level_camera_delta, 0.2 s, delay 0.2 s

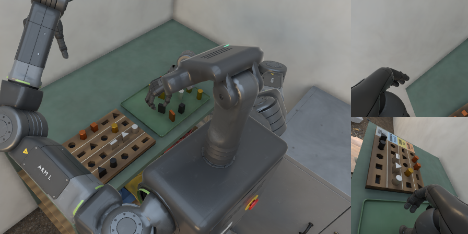R -5 898 842, 0 100 0, -96 0 -29, 32, tips 15 24 124, 24 70 125, 7 71 125, -10 40 66, -22 39 60. L -311 538 722, 0 100 0, 69 0 -72, 96, tips 15 12 123, 21 -106 124, 4 -106 125, -13 -107 122, -28 -104 102. Base. Camera 992, 5 75 66, 100 -7 0

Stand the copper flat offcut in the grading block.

R548512502500472500501t500500500m500500500r500500500l501500499 L500500500 B500500500
